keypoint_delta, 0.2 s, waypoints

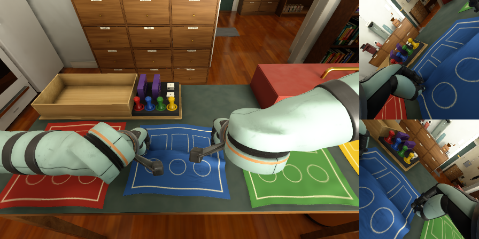R 93 350 224, 0 100 1, 4 -1 100, 0, tips 11 38 102, 20 44 106, 3 43 105. L -97 389 228, 0 100 3, -4 3 -100, 0, tips 15 -41 101, 19 -50 105, 4 -47 104. Base. Head 0 28. Camera 401, 0 75 67, 100 0 0

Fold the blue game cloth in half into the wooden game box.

R501500494498500469501499532t499478501i501519501m499518501 L500501500t502480488i497520491m500507496 B500500500
